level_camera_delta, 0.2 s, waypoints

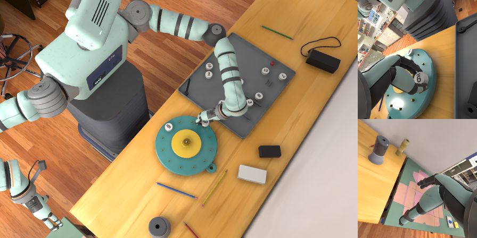R -386 936 83, 1 100 0, 54 0 -84, 81, tips 13 -10 103, 18 89 104, 3 90 105. L 122 1136 468, -1 100 -1, 99 1 11, 27, tips 13 -20 104, 20 -59 105, 5 -60 105. Base. Camera 1198, 1 92 39, 100 -1 0

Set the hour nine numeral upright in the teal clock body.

R500500500500500500500 L492501486501556499485t502483495i499509498m500508498 B500500500
